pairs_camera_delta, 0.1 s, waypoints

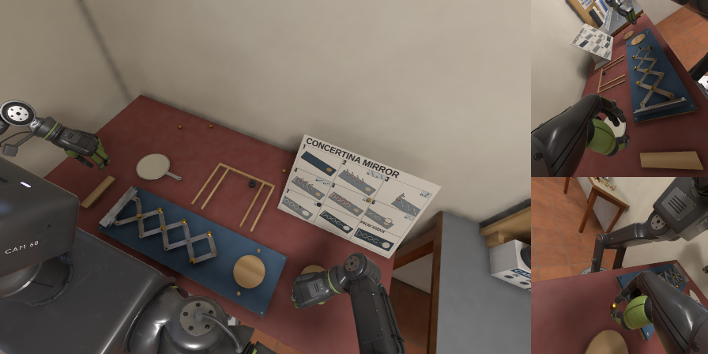R 105 352 697, -9 55 83, -96 16 -22, 3, tips 15 33 125, 16 59 126, 7 44 68, -10 41 60, -22 40 54. L -550 -39 797, -5 54 84, -100 -9 -1, 22, tips 15 -29 124, 24 -65 125, 6 -66 125, -10 -40 66, -22 -39 60. Base. Camera 838, 6 -54 -84

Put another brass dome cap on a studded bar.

R: position x=-20 y=-14 z=-10 rotation rx=+0.1 ry=-2.1 rz=-3.0 grip=-3 thumb thumb_x=+1 thumb_y=+6 thumb_z=-1 index index_x=+1 index_y=-5 index_z=-1 middle middle_x=+0 middle_y=+0 middle_z=+0 ring ring_x=+1 ring_y=-1 ring_z=+0 little little_x=+1 little_y=+0 little_z=-1 | L: position x=-1 y=-1 z=+1 rotation rx=-0.1 ry=+0.3 rz=+0.4 grip=+1 thumb thumb_x=+0 thumb_y=+0 thumb_z=+0 index index_x=+0 index_y=+1 index_z=+0 middle middle_x=+0 middle_y=+0 middle_z=+0 ring ring_x=+0 ring_y=-1 ring_z=+0 little little_x=+0 little_y=+0 little_z=+0 | base forward=+0 left=+0 turn_left=+0.0
